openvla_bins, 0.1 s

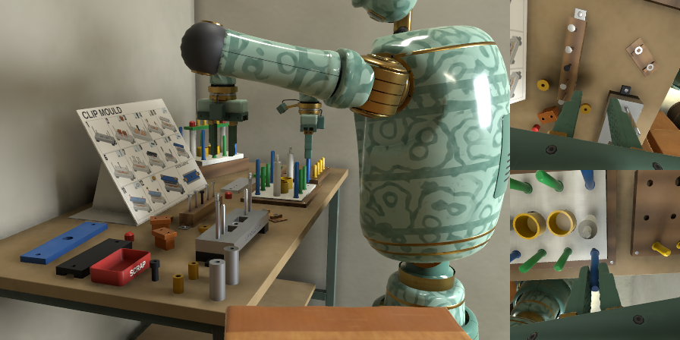R 158 -47 1551, 0 98 21, 13 -20 97, 11. L -76 -46 1245, -1 98 21, 95 8 -30, 34. Base. Camera 1198, 1 -98 -20

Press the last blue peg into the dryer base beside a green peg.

128 128 128 128 128 128 0 128 128 128 128 128 128 79 128 128 128
